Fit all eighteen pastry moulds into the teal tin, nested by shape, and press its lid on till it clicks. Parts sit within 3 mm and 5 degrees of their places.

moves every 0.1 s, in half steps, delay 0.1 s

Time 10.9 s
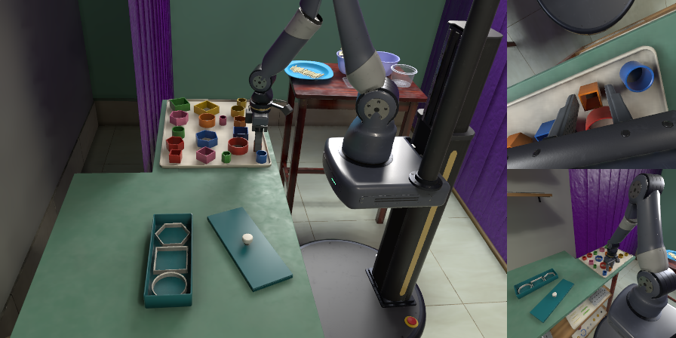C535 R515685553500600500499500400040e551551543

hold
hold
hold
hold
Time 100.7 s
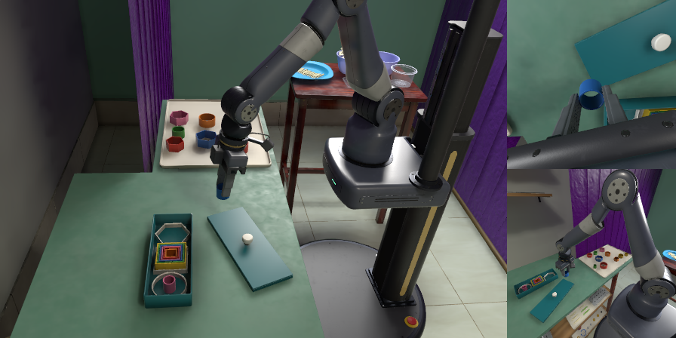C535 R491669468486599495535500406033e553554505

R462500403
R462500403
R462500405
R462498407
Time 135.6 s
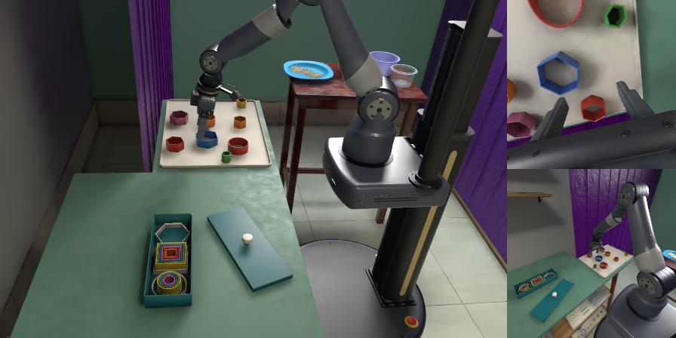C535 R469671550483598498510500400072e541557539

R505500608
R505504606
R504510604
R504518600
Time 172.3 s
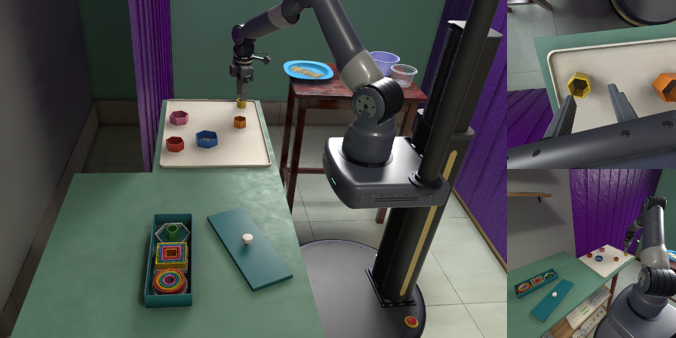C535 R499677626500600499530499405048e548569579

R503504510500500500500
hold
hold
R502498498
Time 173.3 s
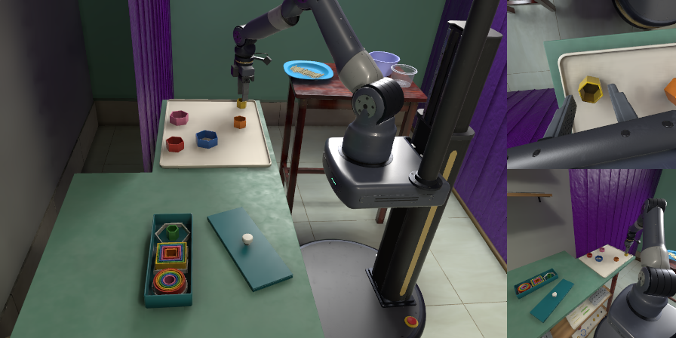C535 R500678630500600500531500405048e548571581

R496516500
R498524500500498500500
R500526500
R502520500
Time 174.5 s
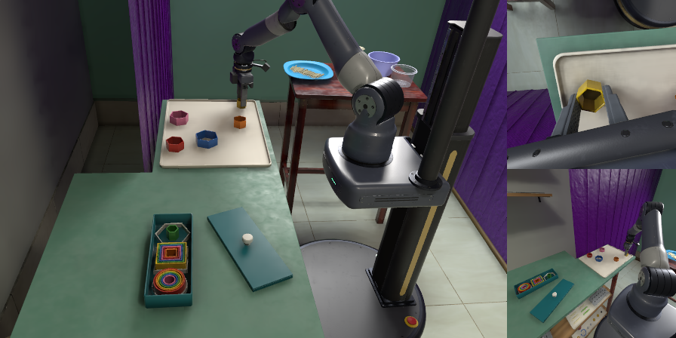C535 R499685631500600500533500405033e545574583

R502486498
R500472498
R499452492
R498438480
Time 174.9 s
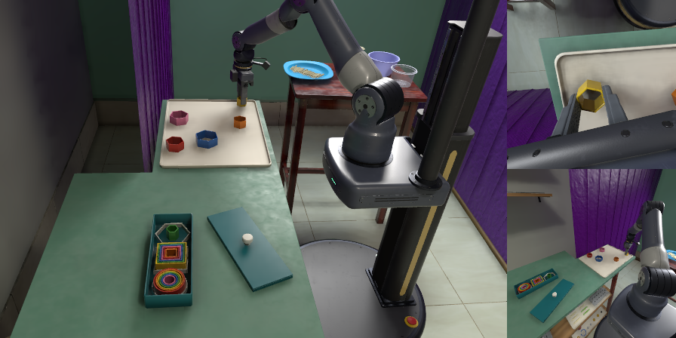C535 R499682630500600500532500405033e546573582

R492444450500502500500
R484460421
R480478403
R479488395500502500500
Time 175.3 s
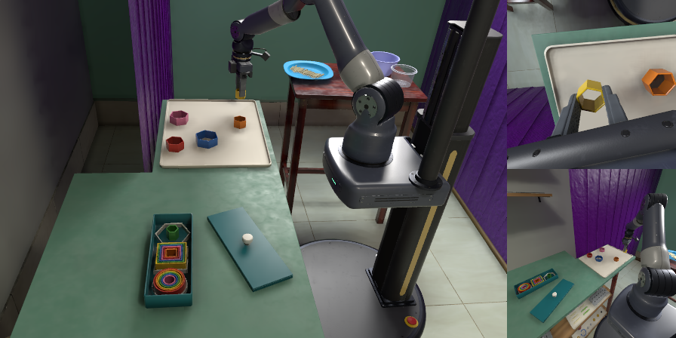C535 R498671620500600500532500405033e549564574

R479494395
R477496395
R478498397498502500500
R480498397498504500500
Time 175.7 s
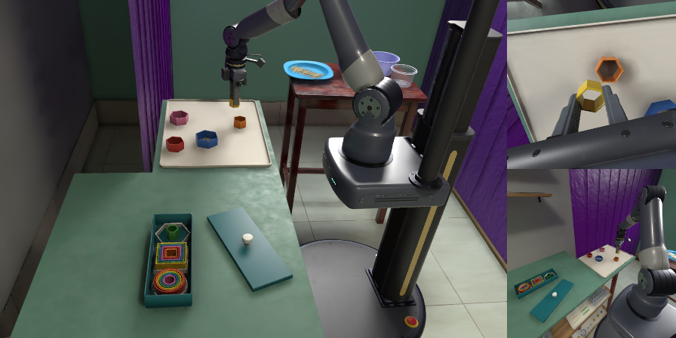C535 R493670597500600500531500405033e548558562

R479498395500504500500
R479498395500504502500
R479500395
R480500397498504500500
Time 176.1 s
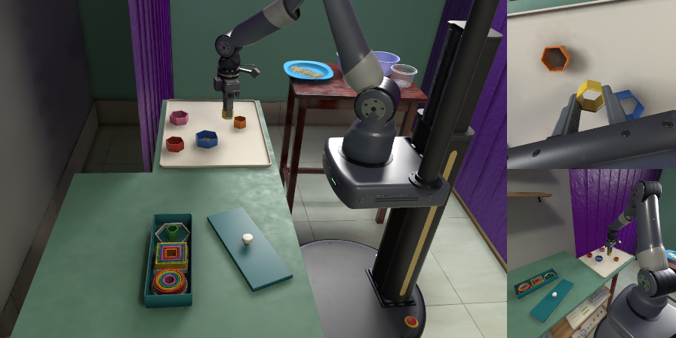C535 R488670574500600501528501404033e547555551

R478498397498504500500
R480498397498504500500
R480500397498504500500
R480500397500504500500
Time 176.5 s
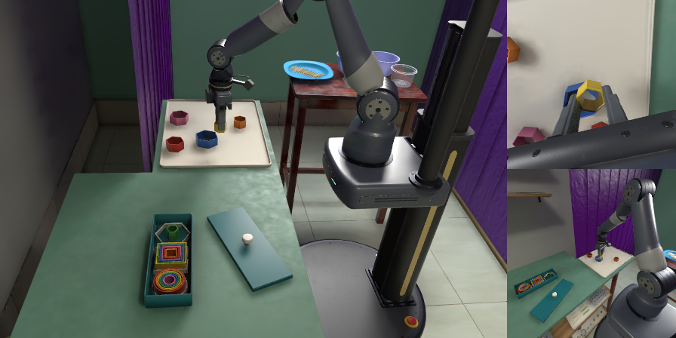C535 R484669551500600500525500403033e545554540

R480498399500506500500
R479498395
R477500395498504502500
R480500397498504502500
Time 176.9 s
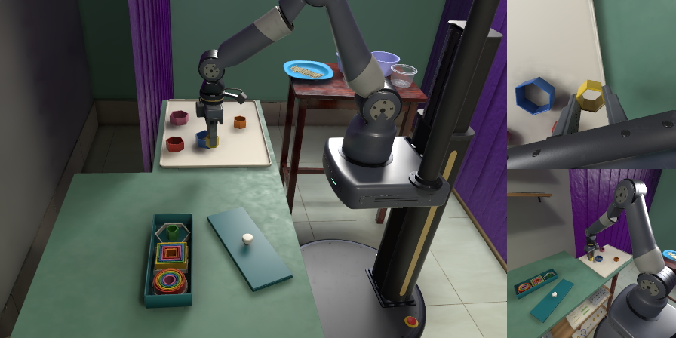C535 R479669528500600501521501402033e543556530

R480498397498504500500
R478498397498504500500
R480500399498504500500
R480500397498504500500
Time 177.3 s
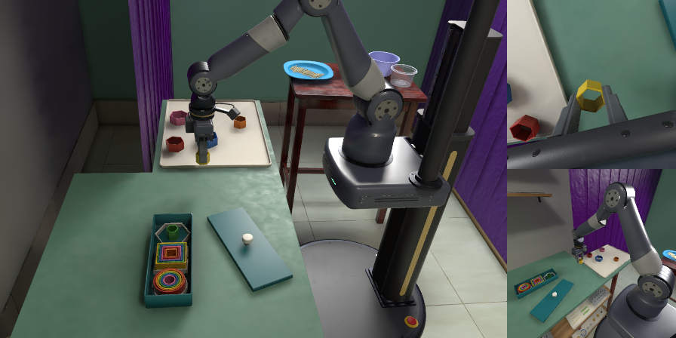C535 R475670505500600500518500402033e539559519

R480498397500504500500
R480498397500504500500
R480500397498504502500
R480502399498504502500
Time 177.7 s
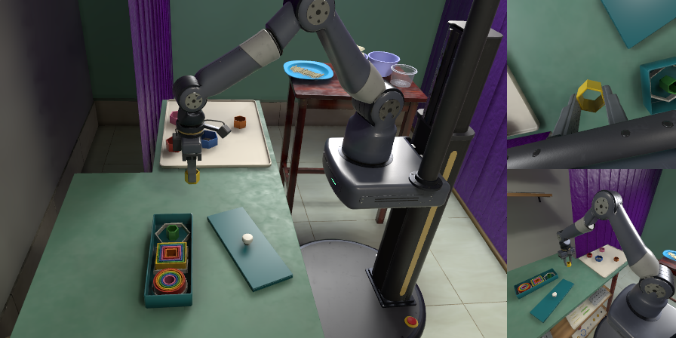C535 R470669482501600501515501401033e536565508

R480504397
R480510401
R481516413498502500500
R486520431
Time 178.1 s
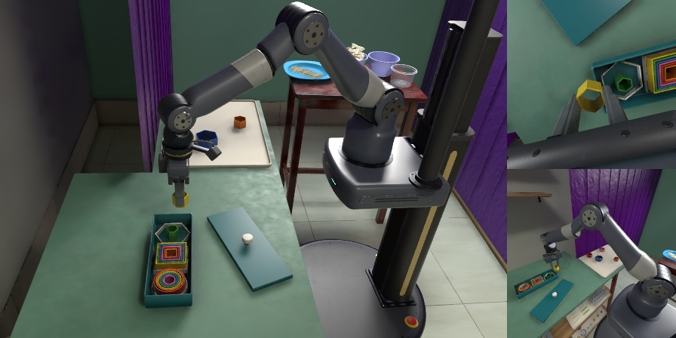C535 R466671459500600500513500401033e532575496

R492518454
R496512474
R499504490
hold
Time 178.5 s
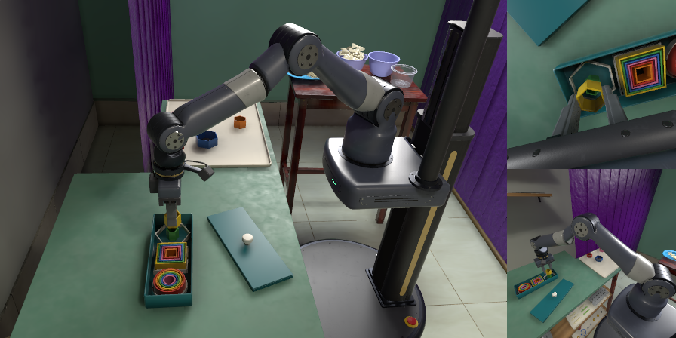C535 R463675447500600500512500401033e529583489

hold
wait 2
R500498504
R500498506
hold
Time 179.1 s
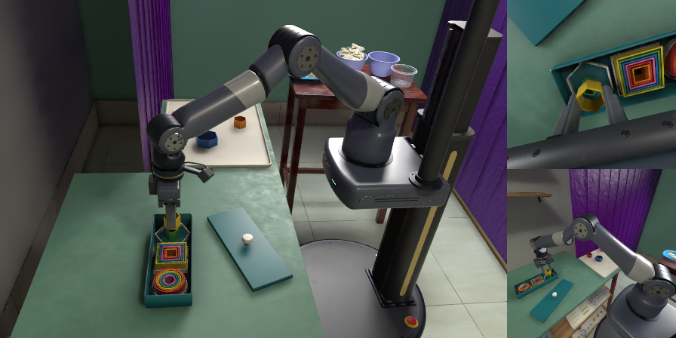C535 R463675447500600500512500401033e529584489

hold
hold
R502500502500502500500
R502504502
R500508502
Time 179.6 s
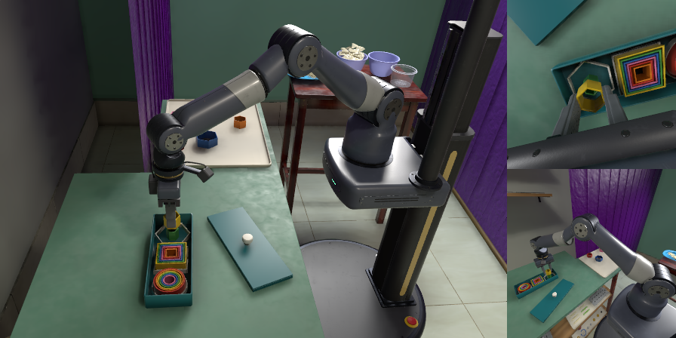C535 R463676447500600500512500401033e529584489

R500508502
R502506502
R502506502
R502508502
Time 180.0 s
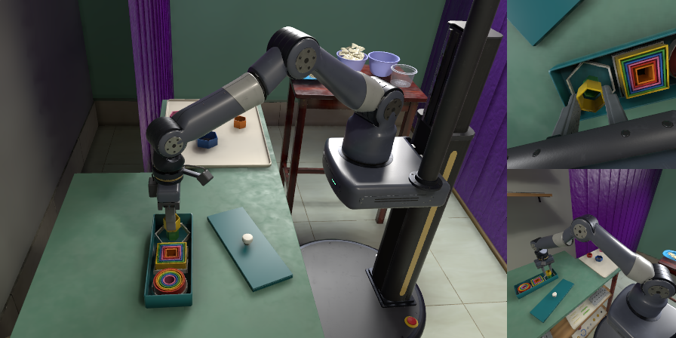C535 R463678447500600500511500401033e528585489

R502508504
R502508504
R502508502
R502508502
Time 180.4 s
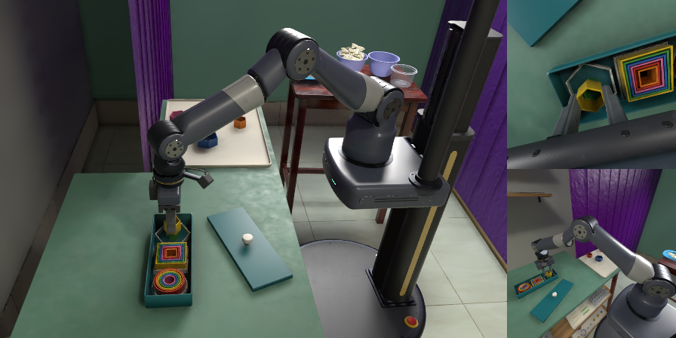C535 R463680447500600500511500401033e528586489

R502508502
R502508502
R502508502
R500506502
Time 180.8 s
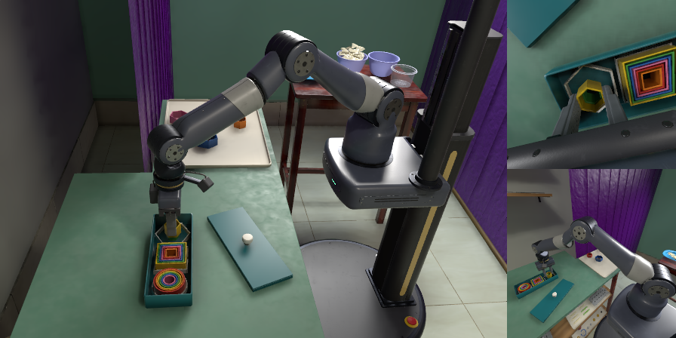C535 R463682447500600500511500401033e527587488

R500506502
R502508502
R502508502
R502506502
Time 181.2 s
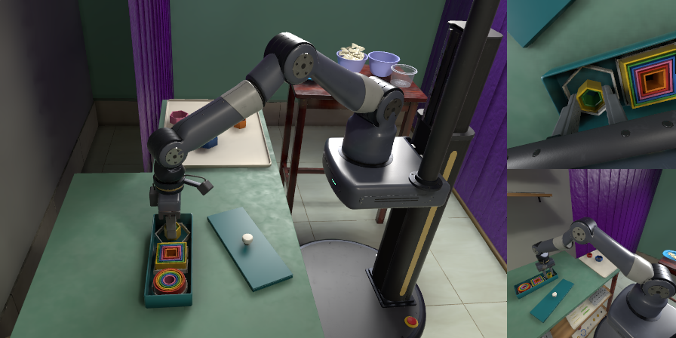C535 R463684447500600500511500401033e527588488

hold
hold
R502498504500500500510
R502498504500500500508
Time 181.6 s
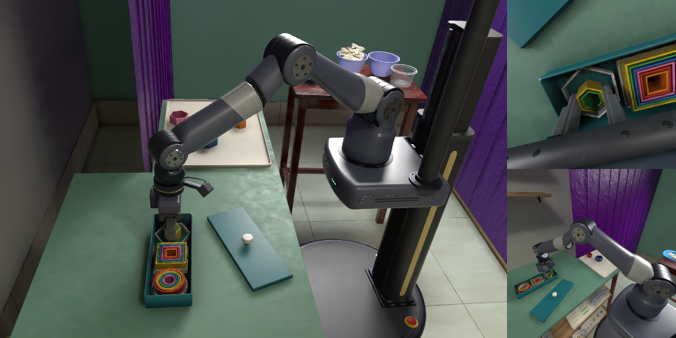C535 R463685447500600500511500401033e526588488

hold
hold
R502496502
R502486502
R502472502
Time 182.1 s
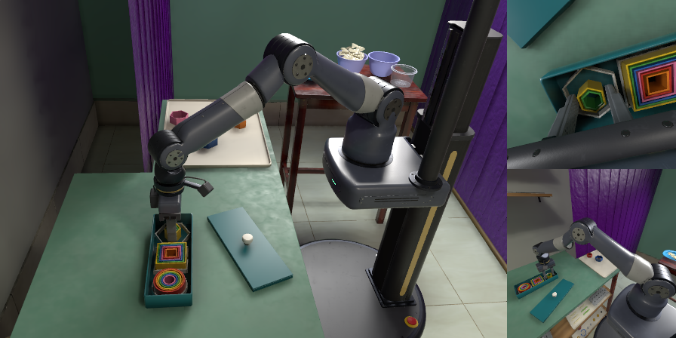C535 R463685447500600500511500401041e527588488

R503458510
R506450524
R514462553500498500500
R521476581500498500515
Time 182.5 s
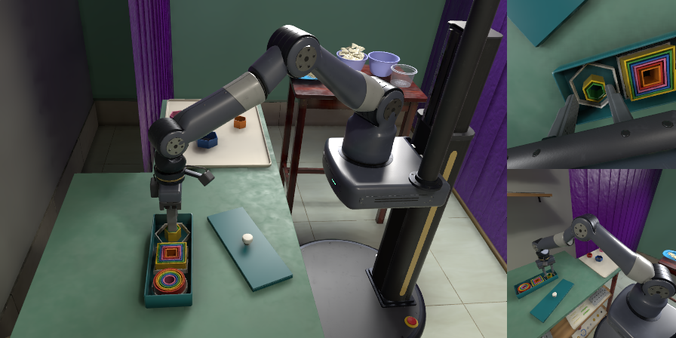C535 R464677450500600500511500401041e529583490

R526486596500496500500
R528490600500494500500
R528494602500494500500
R528496604502492500500
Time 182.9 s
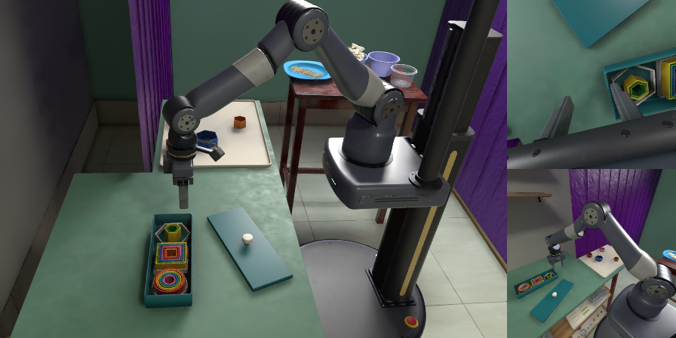C535 R468674469500600500515500401056e533571501

R528498602502490500500
R528498602500490500500
R526498602500490500500
R526498602502490500500
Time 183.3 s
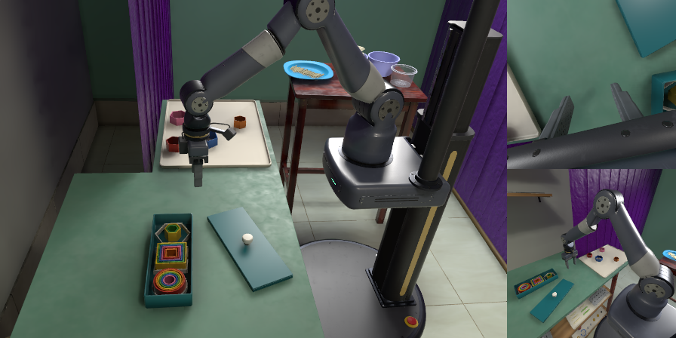C535 R474674492500600499521500402056e537563512

R528498600502490500500
R528498600500488500500
R526498602500488500500
R526500600502488498500
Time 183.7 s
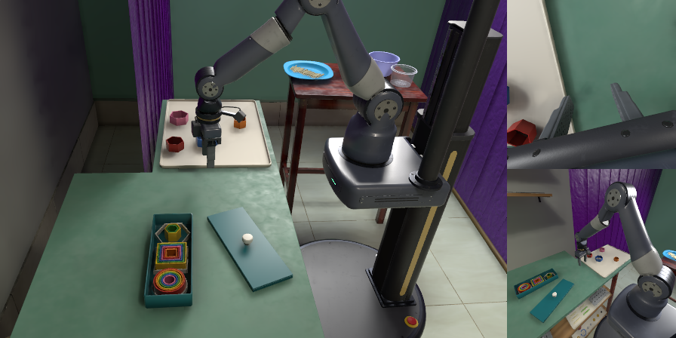C535 R480674514499600499530500404056e540558523

R528500600502488498500
R528498600500488500500
R528498600500488500500
R526498600502490500500
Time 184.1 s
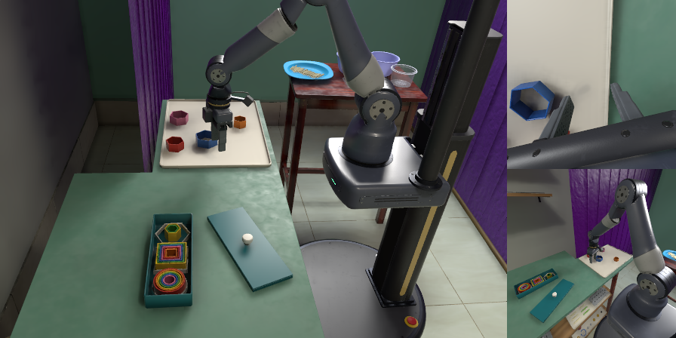C535 R485674536500600499538499408056e544555534

R526500602502490500500
R526500600502490500500
R528500600502490500500
R528500600500490500500
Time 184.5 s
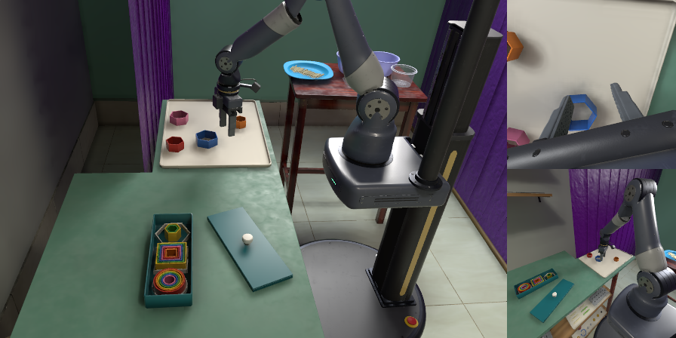C535 R490674559500600500546500411056e546554544

R526504600500492500500
R526508596502494500500
R523512584502494500500
R520516571
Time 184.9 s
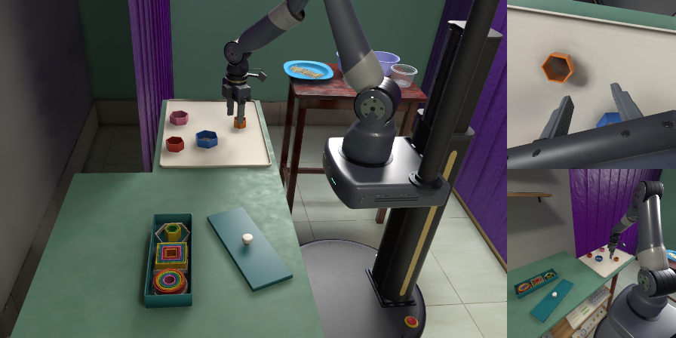C535 R496675581500600499552500414056e548556555

R514516549502496500500
R508510529
R505504512
R502500502
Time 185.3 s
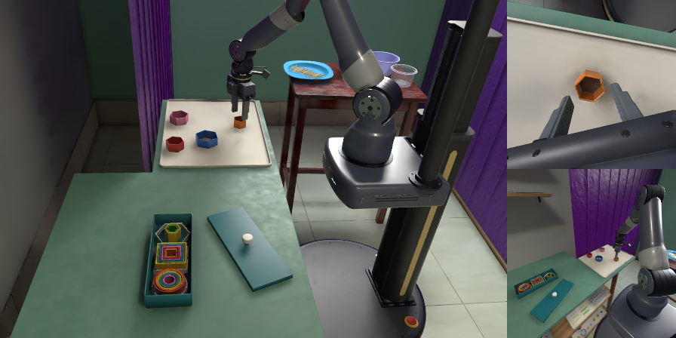C535 R499678592500600500554500416056e548558562

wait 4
R500500498
hold
R500500498
hold
hold
R502508500
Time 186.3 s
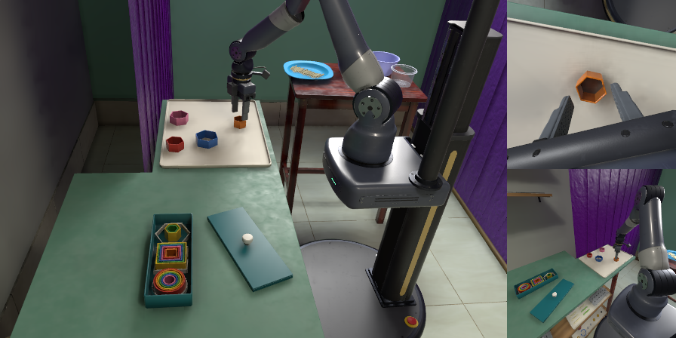C535 R499679592500600500554500416056e548559562

R504516502
R502524502
R502526500
R502520500
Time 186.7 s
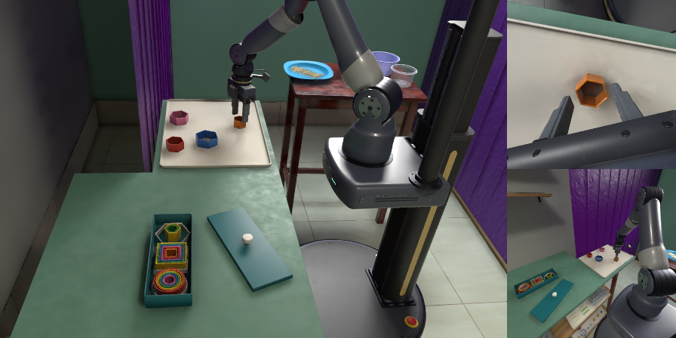C535 R499682593500600500554500416056e546560563

R502512500
hold
hold
R500500498500500500476
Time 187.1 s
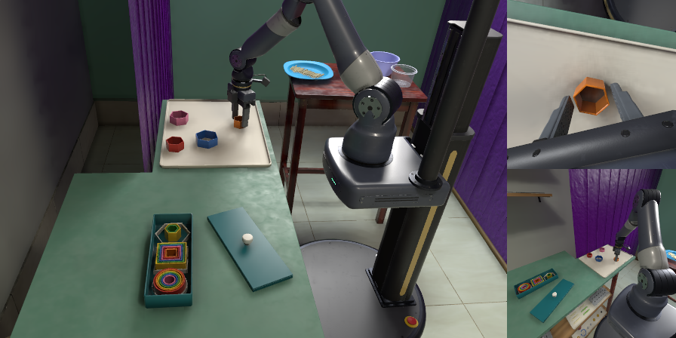C535 R499685593500600500554500416056e544562564

hold
hold
hold
R502496500
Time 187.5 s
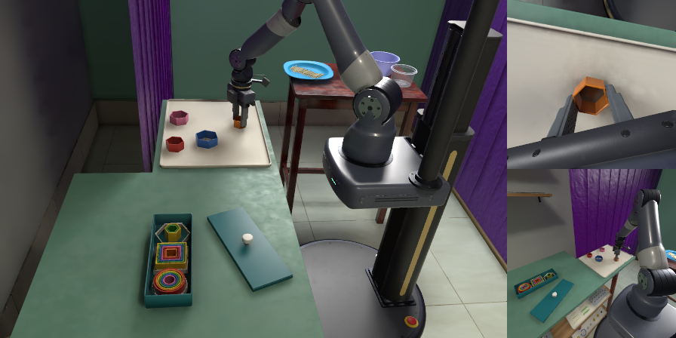C535 R499685592500600500554500416041e544562564

R502486500
R500472500
R500452494
R497440482
